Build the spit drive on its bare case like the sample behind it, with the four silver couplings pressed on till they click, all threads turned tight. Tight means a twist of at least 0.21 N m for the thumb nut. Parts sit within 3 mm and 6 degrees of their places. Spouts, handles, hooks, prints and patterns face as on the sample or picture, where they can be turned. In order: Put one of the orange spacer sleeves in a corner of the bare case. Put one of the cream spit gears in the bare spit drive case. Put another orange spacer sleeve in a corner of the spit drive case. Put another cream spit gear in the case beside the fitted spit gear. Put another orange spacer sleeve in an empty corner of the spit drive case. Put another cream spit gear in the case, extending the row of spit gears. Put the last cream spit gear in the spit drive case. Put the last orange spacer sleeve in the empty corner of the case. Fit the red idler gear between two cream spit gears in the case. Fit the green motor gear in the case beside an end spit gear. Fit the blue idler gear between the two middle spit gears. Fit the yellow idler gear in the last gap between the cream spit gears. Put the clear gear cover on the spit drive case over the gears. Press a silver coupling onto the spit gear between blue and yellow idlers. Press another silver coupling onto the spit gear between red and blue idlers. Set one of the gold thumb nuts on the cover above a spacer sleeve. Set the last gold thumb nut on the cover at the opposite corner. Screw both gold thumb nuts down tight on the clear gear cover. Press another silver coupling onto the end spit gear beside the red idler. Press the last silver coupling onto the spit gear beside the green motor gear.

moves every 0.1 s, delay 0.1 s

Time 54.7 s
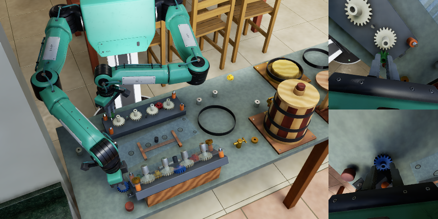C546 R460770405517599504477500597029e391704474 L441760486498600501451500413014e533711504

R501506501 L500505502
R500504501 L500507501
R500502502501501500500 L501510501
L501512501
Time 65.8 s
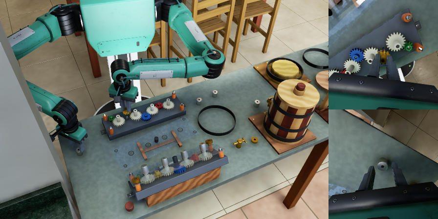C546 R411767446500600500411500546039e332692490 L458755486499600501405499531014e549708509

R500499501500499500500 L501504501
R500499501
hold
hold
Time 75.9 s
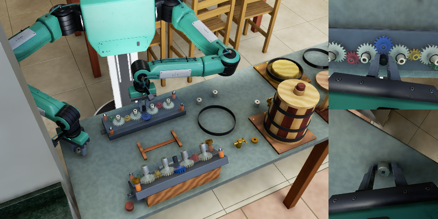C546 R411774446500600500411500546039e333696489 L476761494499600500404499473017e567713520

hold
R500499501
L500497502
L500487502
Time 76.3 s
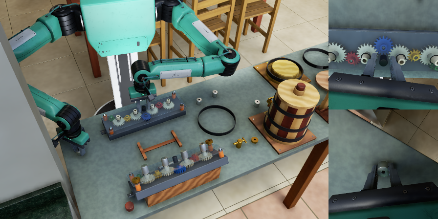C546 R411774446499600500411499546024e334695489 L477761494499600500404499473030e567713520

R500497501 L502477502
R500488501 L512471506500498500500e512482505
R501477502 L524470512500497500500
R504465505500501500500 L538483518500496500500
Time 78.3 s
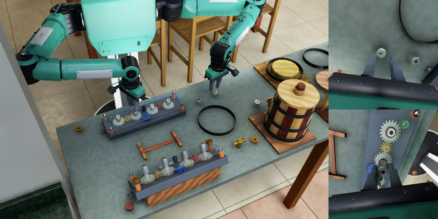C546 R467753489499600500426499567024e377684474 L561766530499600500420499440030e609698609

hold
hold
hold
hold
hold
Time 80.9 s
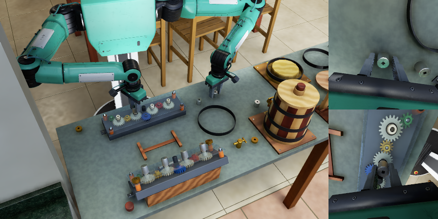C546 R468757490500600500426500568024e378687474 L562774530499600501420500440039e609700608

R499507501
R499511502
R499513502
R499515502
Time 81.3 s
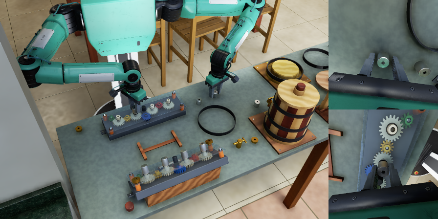C546 R468758490500600499426500568024e379687474 L562774530499600500420499440039e609700608

hold
hold
R499506502
R499501502
R499498502
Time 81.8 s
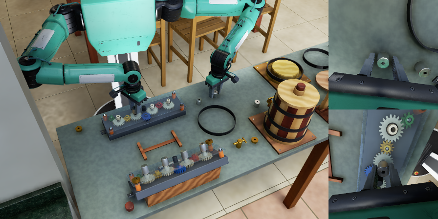C546 R468758490500600500426500568024e379688474 L562775530499600501420500440039e609700608

R499495502
R499494501
hold
hold
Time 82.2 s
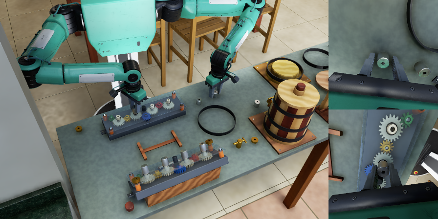C546 R468757490500600500426500567024e378687474 L562774530499600501420499440039e609700608

hold
R499505501
R499511501
R499512501
R499514501
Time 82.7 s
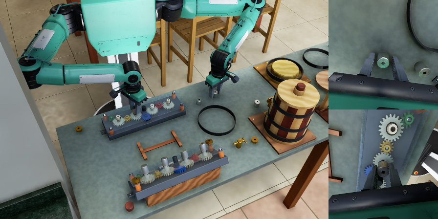C546 R468759490500600500426500567024e379688474 L562774530499600500420499440039e609700608

R499515501
R498514501
R498508501
R498502501
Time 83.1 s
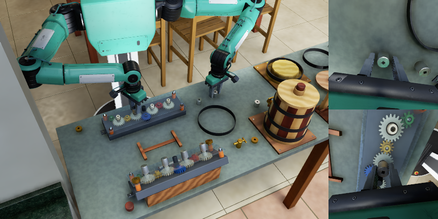C546 R468759490500600500426500567024e379688474 L562774530499600500420499440039e609700608

R498497501
R499494501
hold
hold
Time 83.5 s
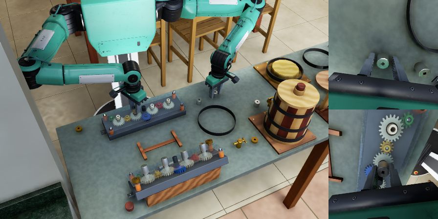C546 R468757490500600500426500567024e378688474 L562774530499600501420500440039e609700608

hold
R499501501e501498500
R499504501
hold
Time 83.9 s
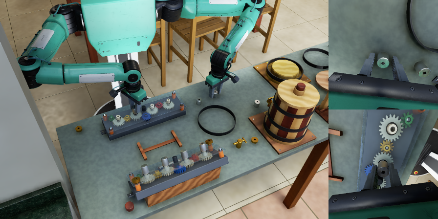C546 R468758490500600500426500567024e379687474 L562774530499600501420500440039e609700608

hold
hold
R499500501500500500519 L499499501500500500461
hold
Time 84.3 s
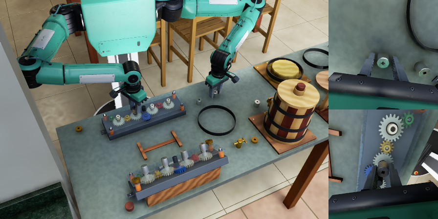C546 R468759490500600500426500567024e379687474 L562774530499600501420500440039e609700608

hold
hold
R498496501
R498490501
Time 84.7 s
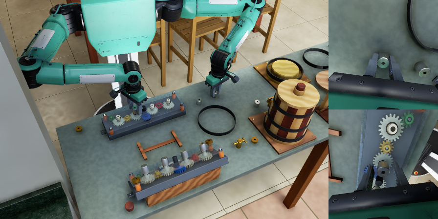C546 R468759490500600500426500567043e379687474 L562774530499600501420499440024e609700608

R499483501500499500500 L499495501
R498477501500498500500 L499487501
R491476499500497500500 L493479498500503499500
R479480496500494500500 L482475494500508499500
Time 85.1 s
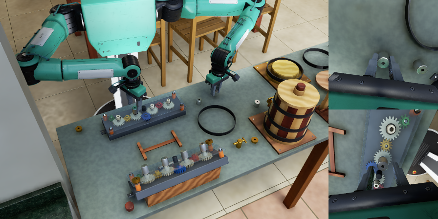C546 R467751490500600500425500566043e378684474 L562771530499600500420500440024e609699609

R469489494500491500500 L472477489500512500500e501503471
R465499493500490499500 L464482486500513500500
R465505493500490500500 L461486484500514500500
R466508493500489500500 L460489484500516500500
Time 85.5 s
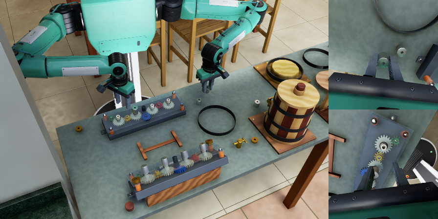C546 R454747487500600500417500555043e365682477 L548762524499600500411500455024e609701598

R466509493500488500500 L461490484500517500500
R465510494500487500500e466505512 L460489484500517500500
R465510494500487500500e468504513 L459489483500518500500e487506448
R465510494499487501500 L460490483500518500500e484503449
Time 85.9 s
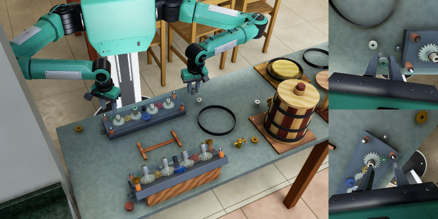C546 R439752484501600500408500538043e349685481 L531757517499600501402500480024e606706576

R465510493500486501500 L460490484499518500500e481502451
R465510493500486500500 L460490484499518500500
R466509493500487500500 L460490484500518500500
R466510494500487500500 L460490484500518500500
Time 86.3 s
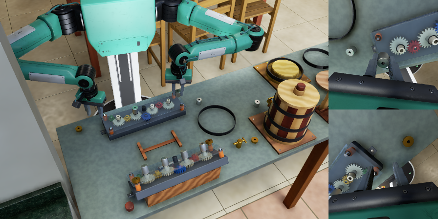C546 R424756481500600500402500518043e335688489 L513753509499600500400499508024e598707554

R467512494500487500500 L461490484500518501500
R469514495500488500500 L461492484500517501500
R473516495499489501500 L463496484499515500500
R479518496499489501500e488504511 L466502486499514500500e471499470
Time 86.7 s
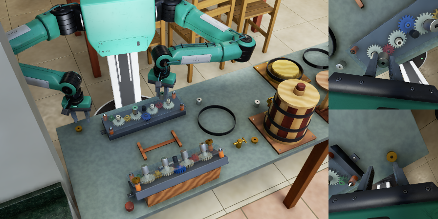C546 R408764478500600500400500496043e320692499 L493750501499600501407499537024e581707531

R487516498500490500500 L475508490500513500500
R495512500500492500500 L487511495500512500500
R499508501500494500500 L496510499500509501500
hold
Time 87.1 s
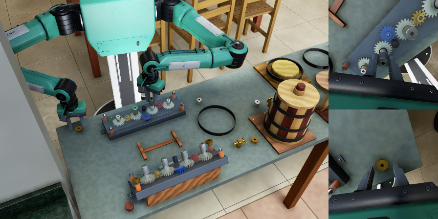C546 R405770477500600501401501483043e318694501 L485754498499600501415498553024e575708525

L501500501
L500499501499500500500
hold
hold
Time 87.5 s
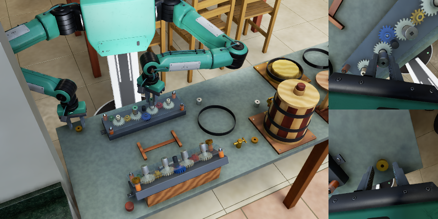C546 R405770477500600501401501483043e318694501 L485754498499600500416499554024e575709525

hold
L501499501
R502499501 L502499502
L502499502
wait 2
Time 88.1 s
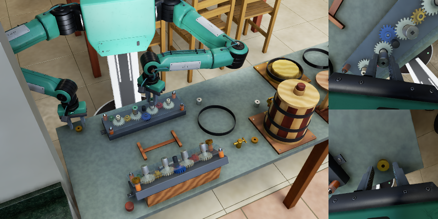C546 R405770477500600501401500483043e318694501 L486754498499600500416499554024e575708526

R500502502 L500502501
R501506502499500501500 L500505501501501499500
R501508502 L500506501
R500508501 L500504500500500500500
R500507501 L501502501
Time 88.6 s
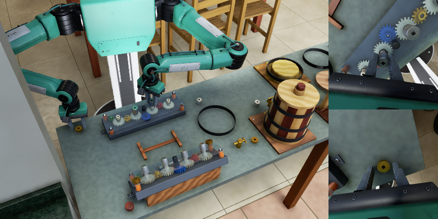C546 R405773478499600500401499483043e319695500 L486756498499600501416499554024e575710526

R501505501 L502500502
R501503501 L501500502
L499499502
L499499501
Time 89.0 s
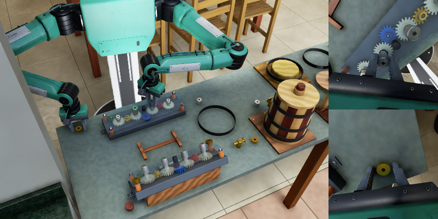C546 R405775478499600500401499483043e319696500 L486757498499600501416499554024e575710526

L501500499
L501502500
L501504502
L501504502
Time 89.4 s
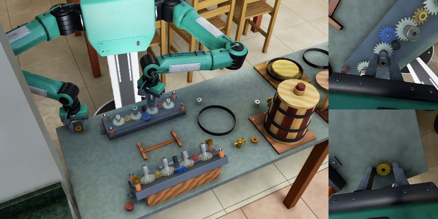C546 R405775478500600500401499483043e319696500 L486757498499600501416499554024e575710526

hold
hold
L501507501
L501511501
L501513501
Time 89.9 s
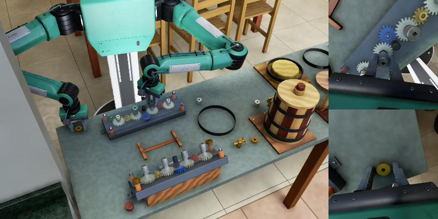C546 R405775478500600500401500483043e319696500 L486758498499600501416499554024e575711526

L501514501
L501512501
L501511501
L501506501
L501502502
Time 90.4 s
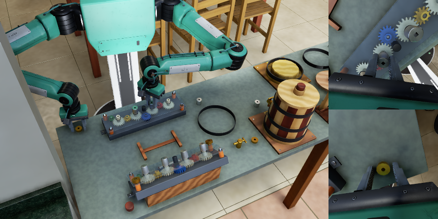C546 R405775478500600500401500483043e319696500 L486759498499600501416499554024e575711526

L501498502
R500498501 L501495502
L501494501
hold
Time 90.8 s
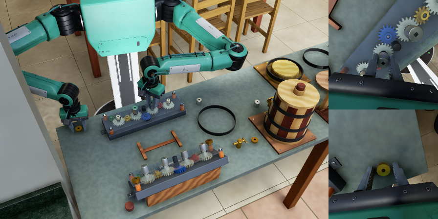C546 R405775477499600500401499483043e319696500 L486758498499600501416498554024e575711526

hold
hold
L501502501
L501505501
hold
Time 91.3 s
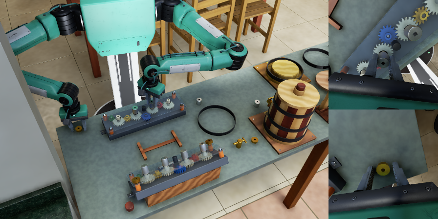C546 R405775478500600500401500483043e319696500 L486758498499600501416498554024e575711526

hold
hold
L501500501500500500519
hold
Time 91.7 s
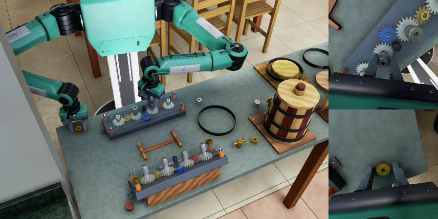C546 R405775478500600500401500483043e319696500 L486759498499600501416498554037e575711526

hold
hold
L499494501
L500483501
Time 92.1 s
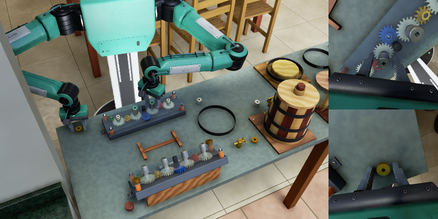C546 R405775478500600500401499483043e319696500 L486759498499600501416498554043e575711526

L503472500
L508462499501501499500
L520466495502502498500
L536482489502502498500e519486516
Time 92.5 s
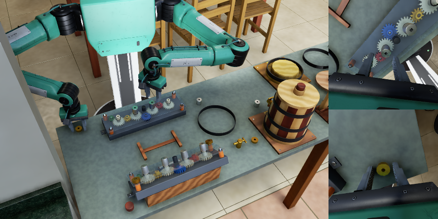C546 R405775478500600500401500483043e319696500 L490744497501600502417499555043e577703526

L547497486503502498500e524493523
L550504485504503497500
L550508485504503496500
L549509485503503496500e515493518
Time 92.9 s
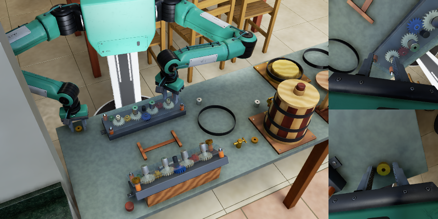C546 R405775478499600500401499483043e319696500 L512746489505600508419500559043e586702536

L548509485503504496500e514487517
L549508485504504496500e510492513
L549509486504504496500e508498511
L549509485504504496500e505500507
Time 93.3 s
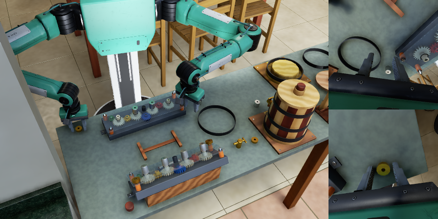C546 R405775478499600500401499483043e319695500 L531750483511599513422500563043e591698542

L548507484504504496500e503498504
L548507485504504496500
L549507485504504495500
L549508485504504495500
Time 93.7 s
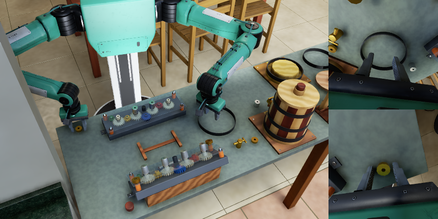C546 R405775478499600500401499483043e319696500 L553754475517597519427500568043e593698545

L548509485504504496500
L548508484503504496500
L548508484503504496500e494499491
L547509484503504496500e492499488
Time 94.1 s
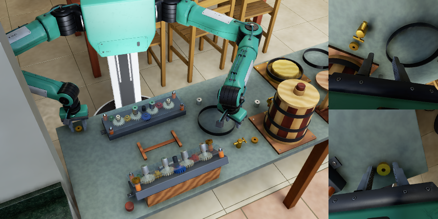C546 R405775478499600500401499483043e319696500 L577758467525594524431499573043e592698543

L545512485503503496500e491502488
L541518486503503496500e488507484
L531518489502503496500
L517518495502503496500
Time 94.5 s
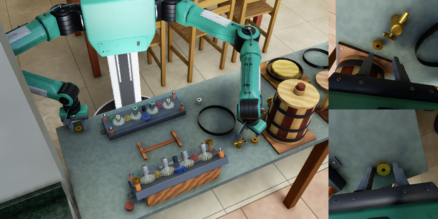C546 R405775477499600500401499483043e319696500 L594765461530591528434498575043e589699540

L506514498
L501505499500501499500
hold
L499499501
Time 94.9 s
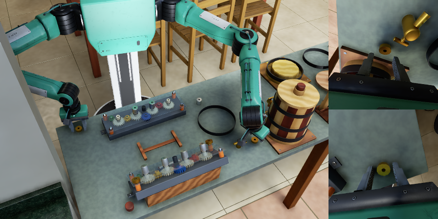C546 R405775478499600500401499483043e319696500 L597770460533590529436499577043e587702537

hold
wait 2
L498499500
hold
L499499501
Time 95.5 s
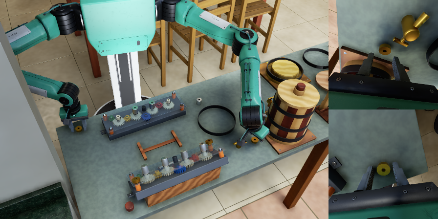C546 R405775478499600500401499483043e319696500 L597770460533590528436499577043e587702537

hold
hold
L498505501
L497511500
L498513500
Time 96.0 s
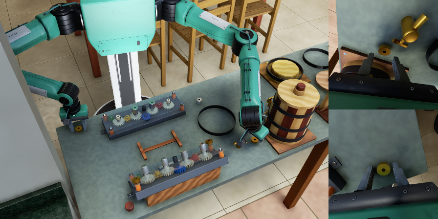C546 R405775478499600500401499483043e319696500 L597771460533590528436499577043e587702537

L499511501
L500506502
hold
hold
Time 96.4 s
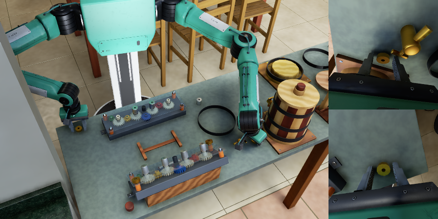C546 R405775478499600500401499483043e319696500 L596776460533590528436499577043e586705536

L499499501
R500499501500500500460 L499499501500500500460
R500499501500500500460 L500499501500500500460
R500499501500500500461 L500499501500500500465
hold
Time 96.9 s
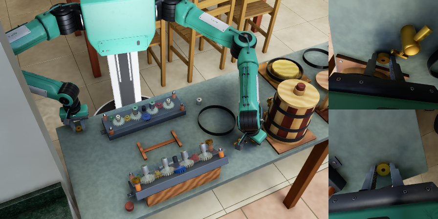C546 R405775478499600500401499483027e319695500 L596776460533590528436499577028e586705536

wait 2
L499497501
R500495501 L497490503500499500500
R500490501 L492482507500496500500
R501485500 L480480516500493500500
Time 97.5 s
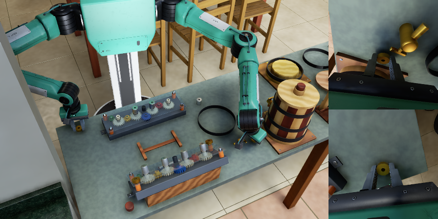C546 R405773478499600500401499483027e319695500 L595772461532590529434499575028e587703537

R503482500 L468483524500491500500e509493510
R510481499500499500500 L462487529500489500500e509496511
R517481497 L459489530500488500500e507498509
R522483495 L458490530501487501500e505489506
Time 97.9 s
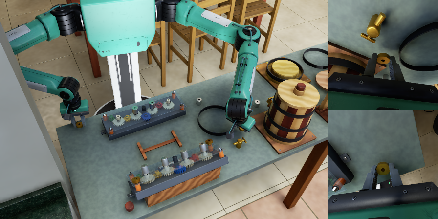C546 R409766477500600500402500482027e320693499 L581766471529590532425500566028e591701542

R524485494500499500500e523492483 L458491531501487501500e503480504
R525487494e525491482 L458490531501486501500e504484503
R525488494 L457491531501485501500
R525489495500499500500 L457492531500485501500
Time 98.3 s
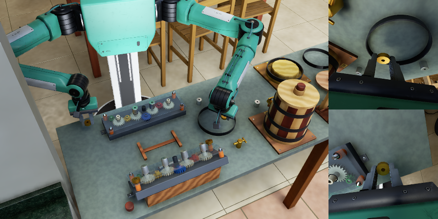C546 R421760473499600500402499481027e332689490 L561762486520590539412500547028e594695546

R526489494 L457491531500485500500
R526490494499499499500 L457491531501484500500
R525491494 L457491531501484501500
R524492494500499500500 L457490531501485501500
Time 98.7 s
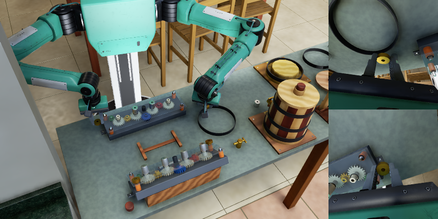C546 R432756470500600500402500480027e342687484 L542758499511590542403500525028e595696549

R523493495 L457490530500486501500
R520496496500499500500e513500493 L457491530500486501500e497481495
R516499497e518499493 L457492530501486501500
R510502498e513499495 L458492528501487500500
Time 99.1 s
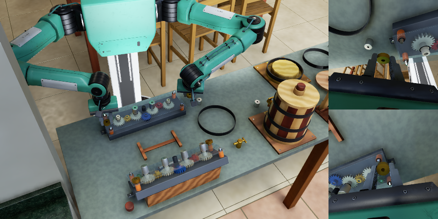C546 R441754468499600500402499478027e349687481 L526754511503590543400499507028e595693548

R505504499499499500500 L462497525500489500500
L472502519500490501500
R500500501 L482506512500491501500
L491505506500494501500
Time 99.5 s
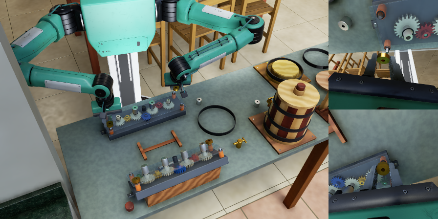C546 R443755467499600499403499478027e353687480 L512754521495590544400499491028e594691546

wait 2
L499499501
hold
R498499501
hold
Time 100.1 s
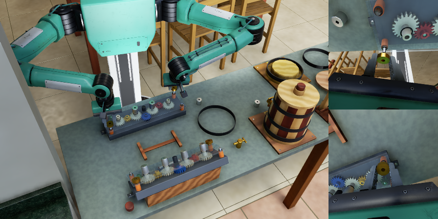C546 R443755467499600499403499478027e353687480 L511755521493590543401499487028e594692546

hold
hold
R499501501 L499501501
R499503501 L499503501501500499500
R500503501 L499504501
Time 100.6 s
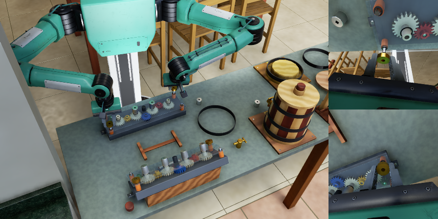C546 R443756467499600499403499478027e353687480 L511755521493590544401499487028e594693546

R500504501501500499500 L499505501
R500506501 L500507501
R499507501 L500508500
R499504501
